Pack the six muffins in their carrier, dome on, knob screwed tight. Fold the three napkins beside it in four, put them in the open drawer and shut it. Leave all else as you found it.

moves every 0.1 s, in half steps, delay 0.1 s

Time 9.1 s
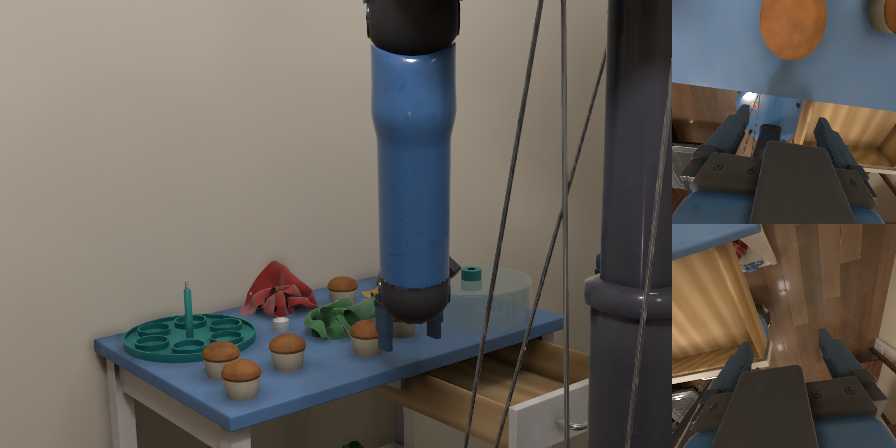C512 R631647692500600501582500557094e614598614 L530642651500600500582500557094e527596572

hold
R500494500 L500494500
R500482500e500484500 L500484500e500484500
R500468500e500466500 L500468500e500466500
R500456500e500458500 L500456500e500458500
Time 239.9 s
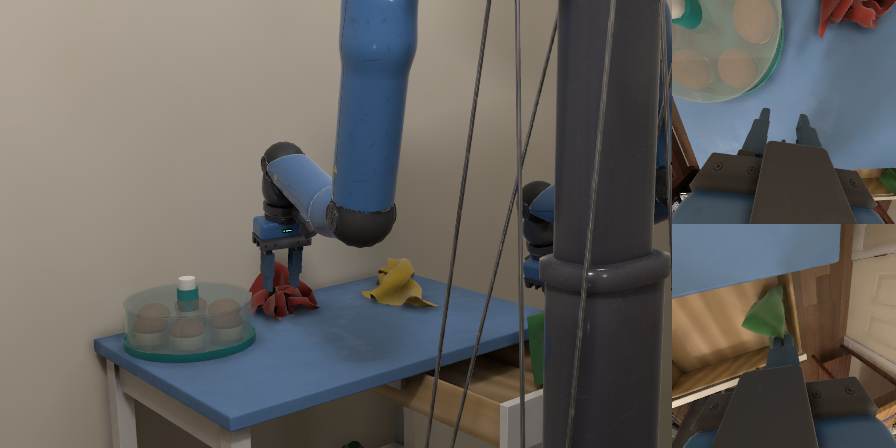C512 R601643684522596517576472558002e629568608 L474625684493598516591500541039e510576602

hold
hold
R493506495497500503500
R485514489494500505500
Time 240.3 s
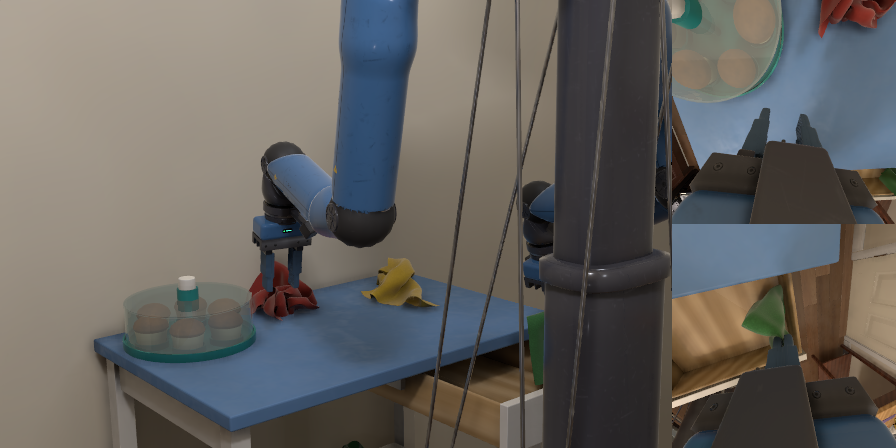C512 R601643684521596516577474559002e629568609 L474625684493598516591500541039e510576602

R481520485494500508500
R476524481494498511500
R474526480492500512500
R474526480491500511500
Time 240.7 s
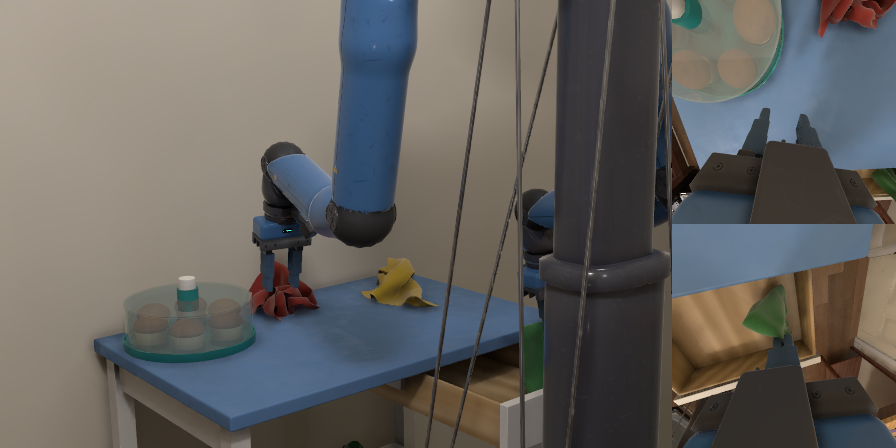C512 R596649680514598511578482560002e630568610 L474625684493598516591500541039e510576602

R474528480492500509500
R476528481492500509500
R476526481494500508500
R474526483495500507500
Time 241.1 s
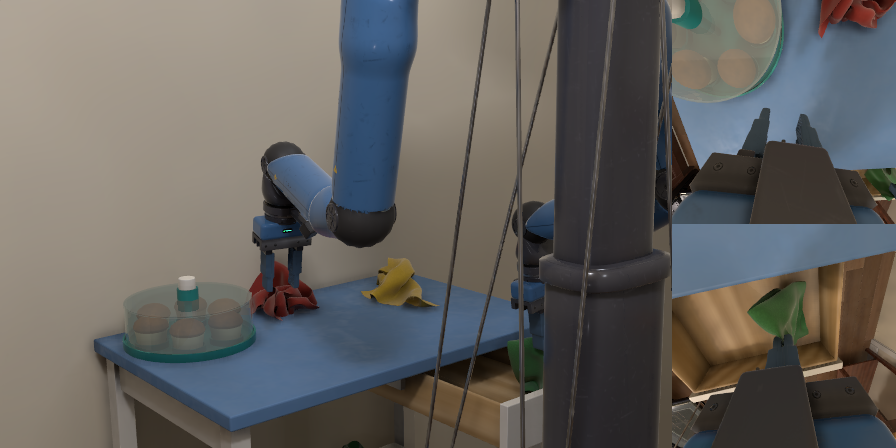C512 R591654676508600506579490561002e630569612 L474625684493598516591500541039e510576602

R477526483495500507500
R477526483494500508500
R476528481494500508500
R476528481495500507500
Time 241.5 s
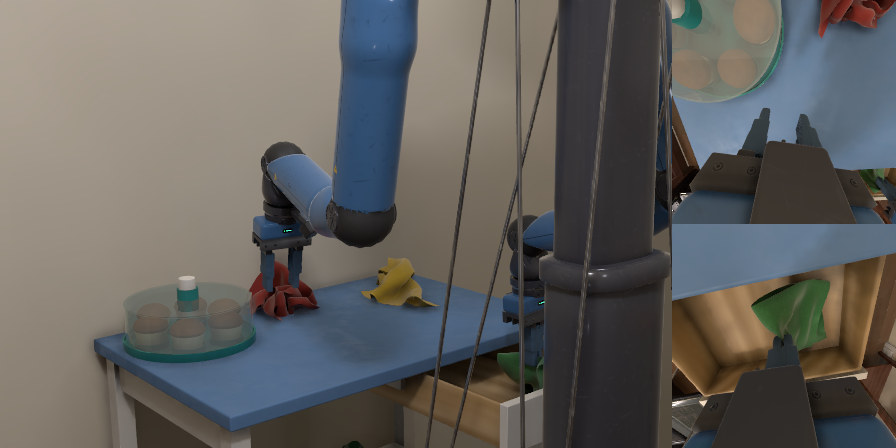C512 R585661672502600501579497561002e631570616 L474625684493598516591500541039e510576602

R477526483495500507500
R477526483495500507500
R479528482495500507500
R480528483495500507500
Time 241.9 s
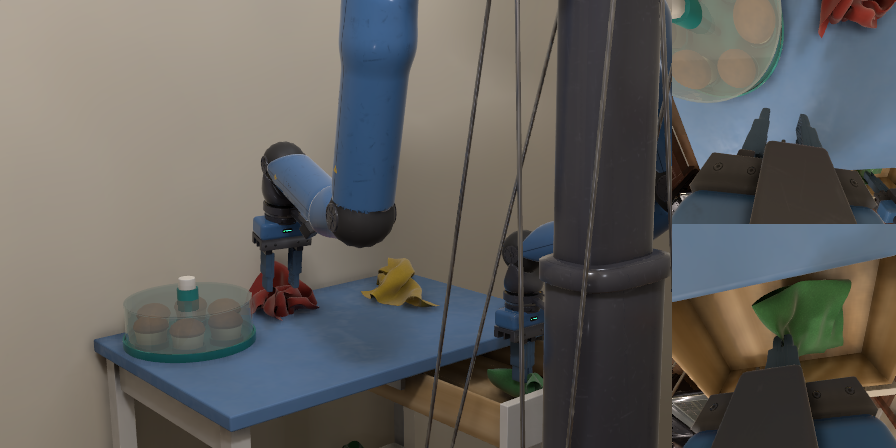C512 R580668668498600498579503561002e632571620 L474625684493598516591500541039e510576602

R480526486495500507500
R483522486497500505500
R487518488497500505500
R491512492
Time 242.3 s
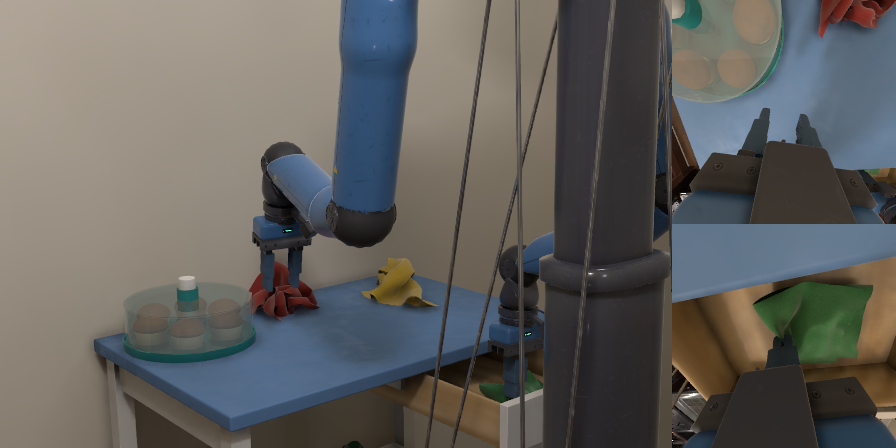C512 R576673665493600495579508561002e631572623 L474625684493598516591500541039e510576602

R495506497
hold
hold
hold
R499502498502500499538
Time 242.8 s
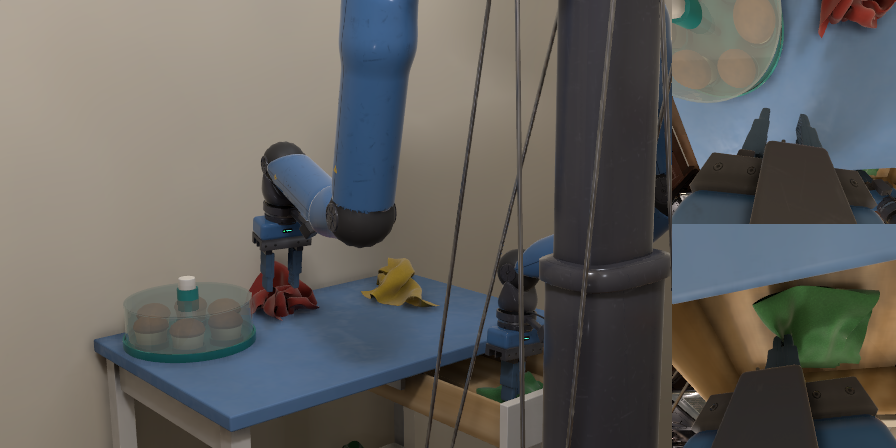C512 R575674665493600495579509561002e631572624 L474625684493598516591500541039e510576602

R496502498502500496500
R495502497502500496500
R497502497503500497500
hold
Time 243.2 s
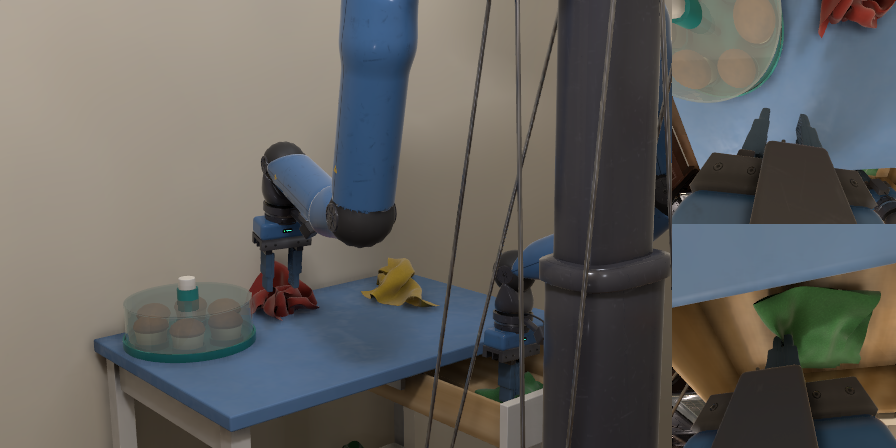C512 R574674664496600497579505561015e631573627 L474625684493598516591500541039e510576602

hold
hold
hold
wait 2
R500478500500500497500
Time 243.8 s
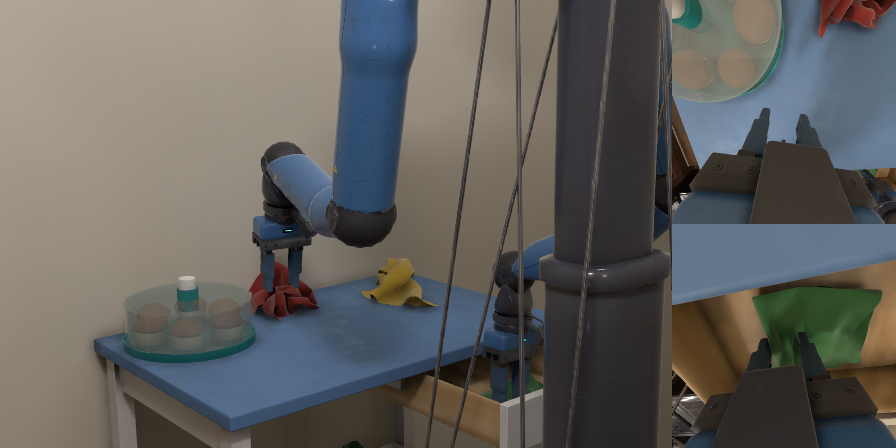C512 R574674664496600497579505561040e632573627 L474625684493598516591500541039e510576602

R501454502502500496500
R502434506505500496500
R504422510505500496500
R509418516502500496500
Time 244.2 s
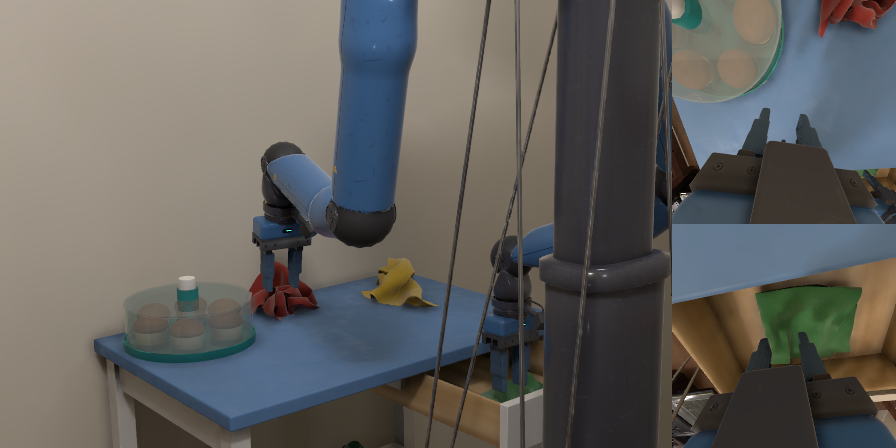C512 R575663665498600499579502561040e636571624 L474625684493598516591500541039e510576602

R513420524
R514428528
R514438528
R511454522
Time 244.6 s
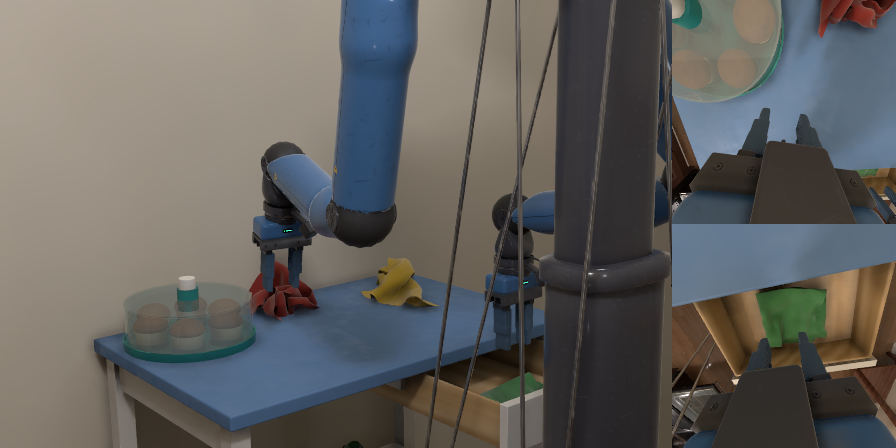C512 R577648669499600500579501561040e636569619 L474625684493598516591500541039e510576602

R509468516
R505482509
R503494503
hold
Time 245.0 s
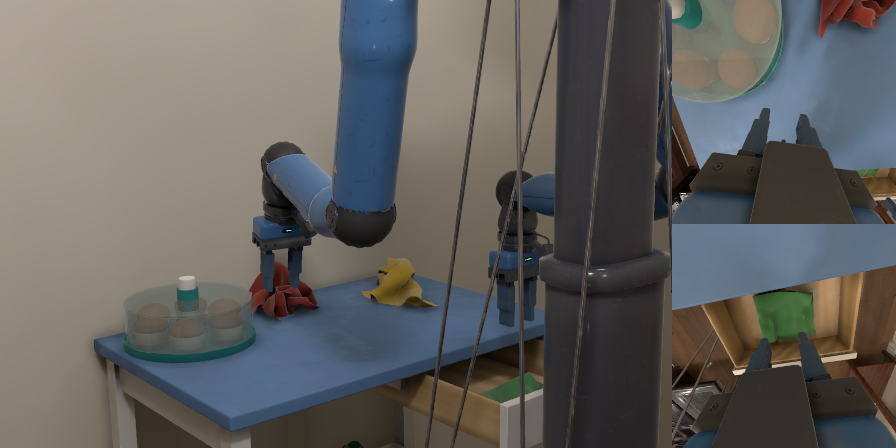C512 R579640673500600499579501561040e634569616 L474625684493598516591500541039e510576602

hold
R517514498503500497460
R536532498505500493500
R554546498506500492500
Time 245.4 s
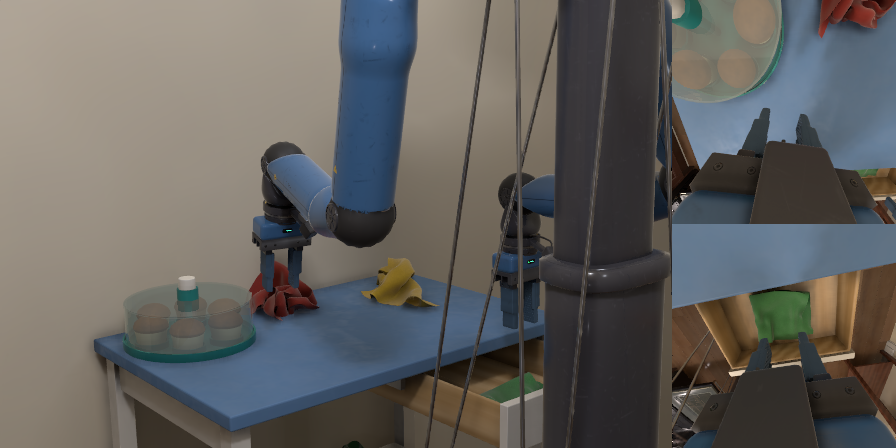C512 R583643673502600501579498561032e634568614 L474625684493598516591500541039e510576602

R564552497506500492500
R567556498506500492500
R564558497508500491500
R556564497506500492500
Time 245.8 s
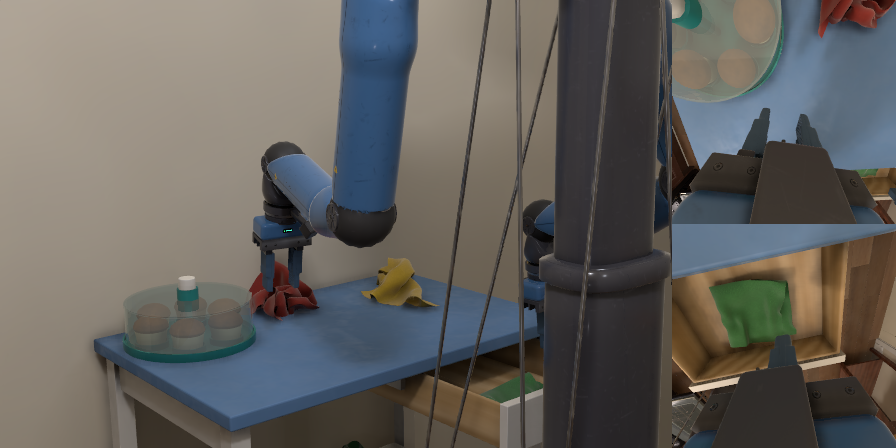C512 R597656672508599506579490561000e630566606 L474625684493598516591500541039e510576602

R541572499506500495500
R523572502503500497500
R511566501
R506552500
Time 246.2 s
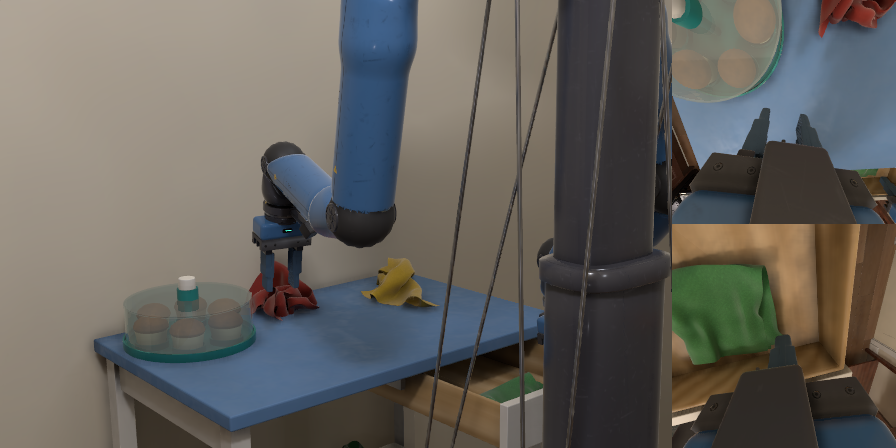C512 R603672672511599508579486560000e623569607 L474625684493598516591500541039e510576602

R503536500
R500518500
hold
hold
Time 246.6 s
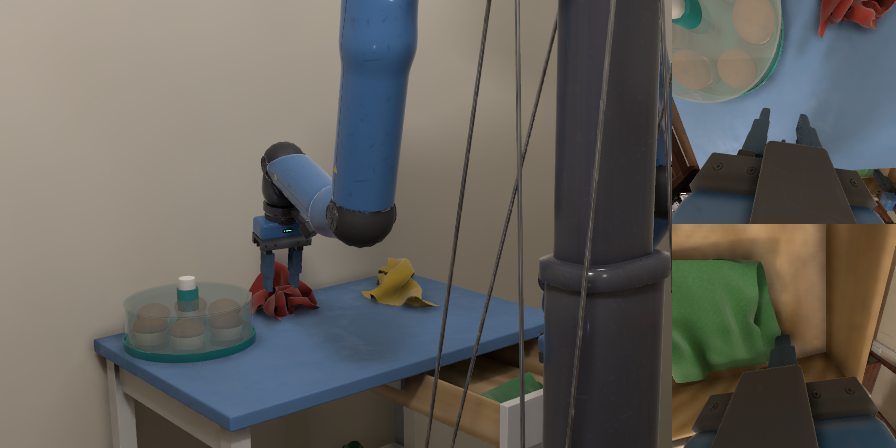C512 R604677672511599508579486560000e622570610 L474625684493598516591500541039e510576602

hold
R500502500
R500506500
R500508500
R500506500
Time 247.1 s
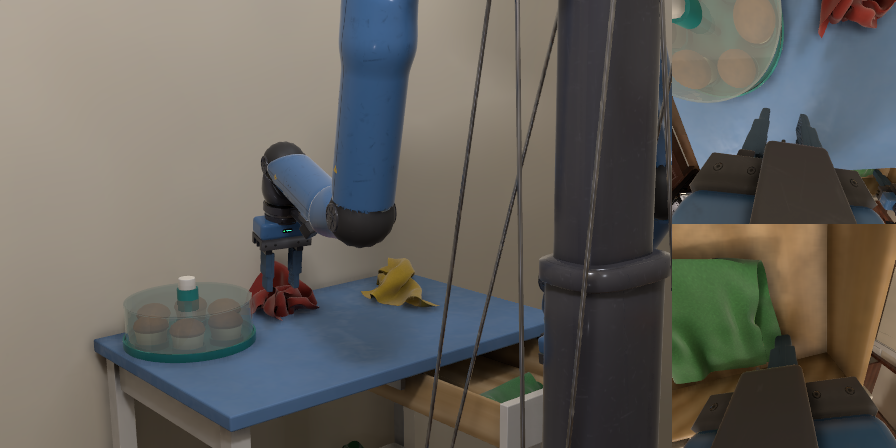C512 R604678672511599508579486560000e621570610 L474625684493598516591500541039e510576602

R500508500
R500510500
hold
hold
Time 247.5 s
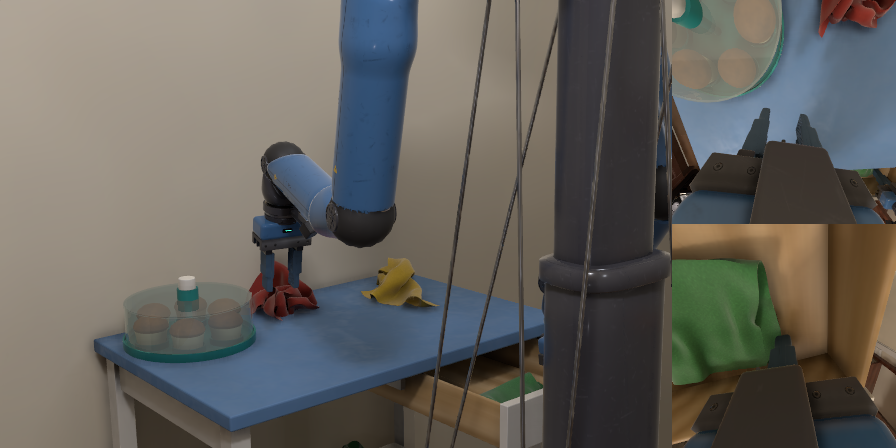C512 R604678672511599509579486560000e621570610 L474625684493598516591500541039e510576602

R499506498
R497504497
R495504494
R492504491
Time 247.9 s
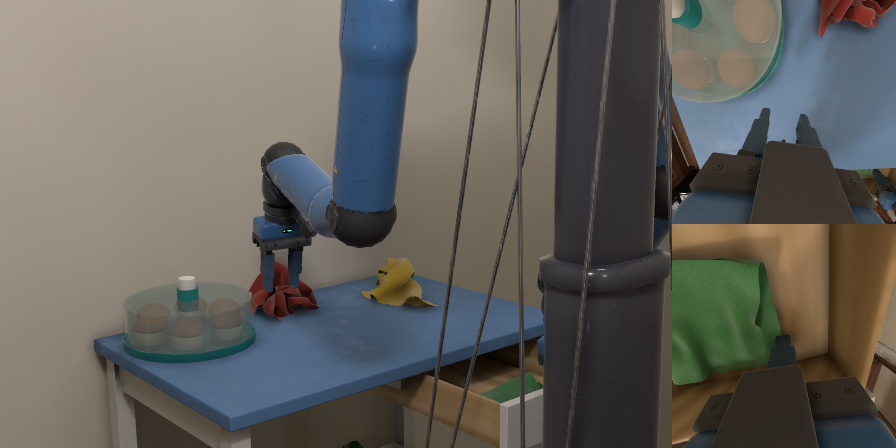C512 R603678672511599509579486560000e623570610 L474625684493598516591500541039e510576602

R491504489
R491504489
R491504489
R492504491
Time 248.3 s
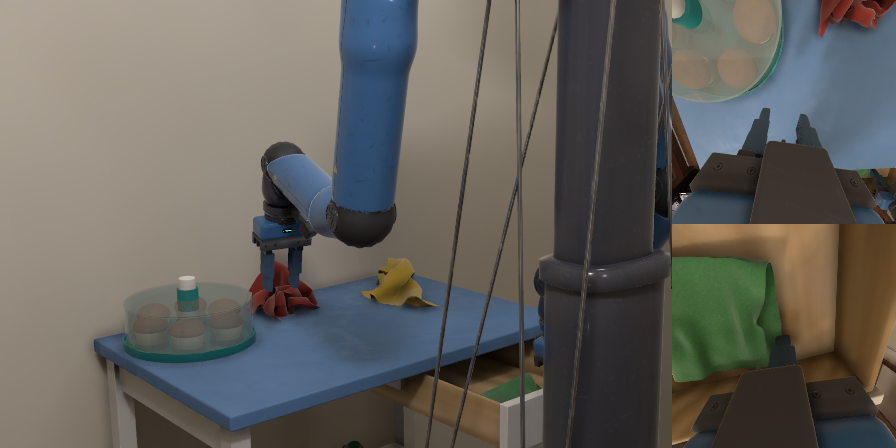C512 R601678670511599509579486560000e627570612 L474625684493598516591500541039e510576602

R493504492
R495504494
hold
hold
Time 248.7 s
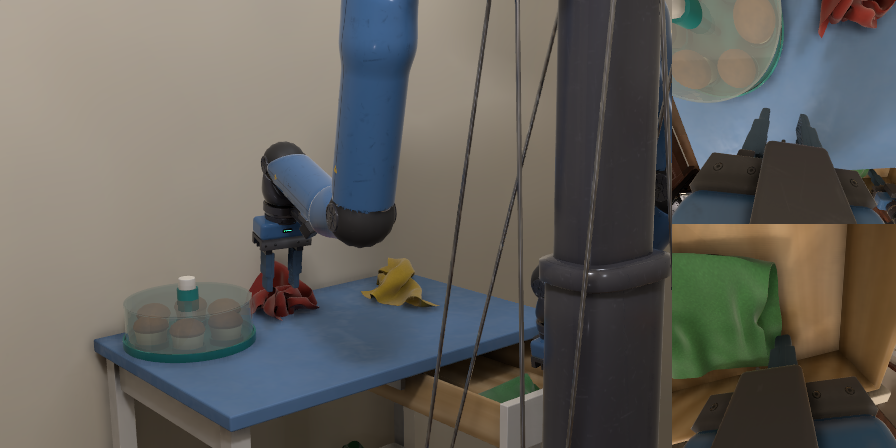C512 R600678669511599508579486560000e628570613 L474625684493598516591500541039e510576602

R500504497
hold
R500500497500500500536
R502482499
R500458500498500501500
R498434501497500503500
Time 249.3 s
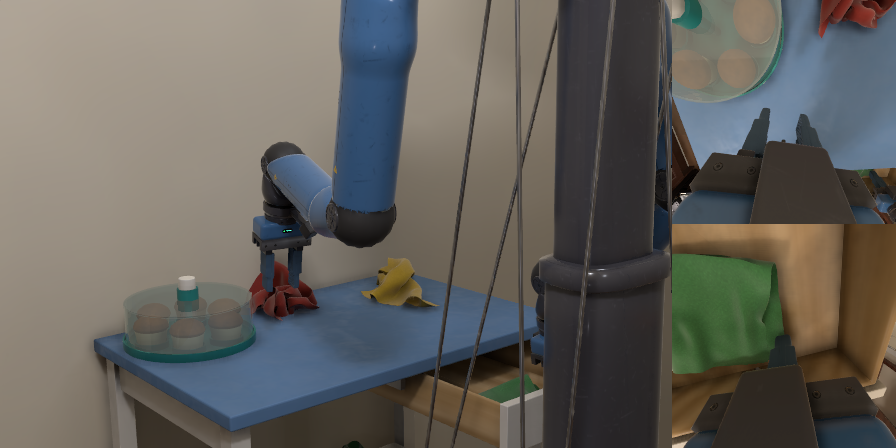C512 R600673669510599508579487560000e630568611 L474625684493598516591500541039e510576602

R495420504497500503500
R487418509495500504500
R478420514495500507500
R466424522495500507500
